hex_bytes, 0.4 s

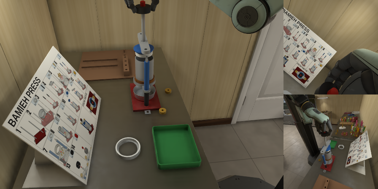R 2 229 806, 0 100 0, -99 0 -12, 45, tips 20 22 148, 31 87 150, 8 86 150, -13 51 68. Camera 1408, 0 61 79, 100 1 0

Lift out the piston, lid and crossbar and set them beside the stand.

832A8F7FC800800800BCE800800800800800800800800800800800800
